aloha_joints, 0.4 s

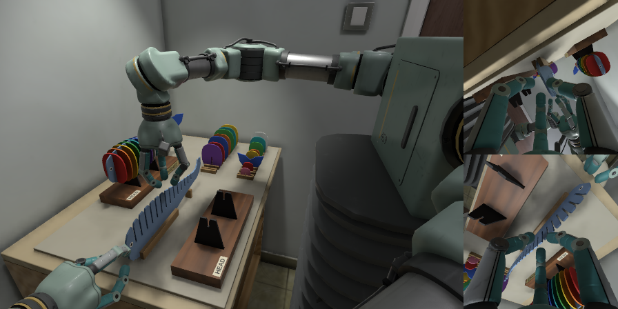R joints 93 9 -92 77 127 -108 96, 542 2 165, -1 0 -100, 99 12 -1, 24, tips 0 -20 147, 17 10 146, -17 10 147. L joints 57 41 -71 58 -60 83 -33, 560 166 68, 0 -93 -36, 100 0 0, 23, tips 0 20 147, 17 -10 147, -16 -9 147. Torso joints 328. Base. Camera 252 441 472, 25 -86 -43, -96 -29 1
[0.999, 0.707, -1.240, 1.017, -1.050, 1.444, -0.584, 0.16, 0.000, 0.020, 0.147, 0.017, -0.010, 0.147, -0.016, -0.009, 0.147, 1.617, 0.159, -1.608, 1.347, 2.225, -1.884, 1.670, 0.17, 0.000, -0.020, 0.147, 0.017, 0.010, 0.146, -0.017, 0.010, 0.147, 0.328, 0.000, 0.000, 0.000]

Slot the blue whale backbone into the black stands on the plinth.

[0.977, 0.669, -1.235, 1.039, -1.050, 1.371, -0.543, 0.16, 0.000, 0.020, 0.147, 0.017, -0.010, 0.147, -0.017, -0.010, 0.147, 1.546, 0.093, -1.626, 1.188, 2.137, -1.819, 1.674, 0.17, 0.000, -0.020, 0.147, 0.017, 0.010, 0.146, -0.017, 0.010, 0.146, 0.328, 0.000, 0.000, 0.000]
